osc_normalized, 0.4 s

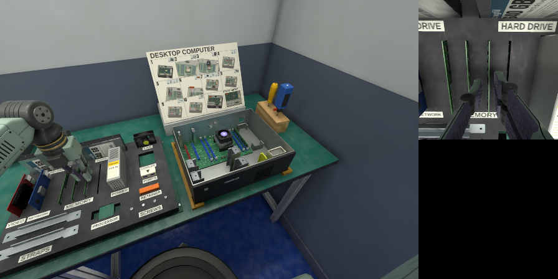R 687 256 38, 0 0 -100, 1 -100 0, 18. Base. Camera 233 -30 513, 67 -26 -69, -36 -93 0

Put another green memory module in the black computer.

[0.003, 0.001, -0.094, -0.005, -0.014, -0.001, 0.70, 0.000, 0.000, 0.000]
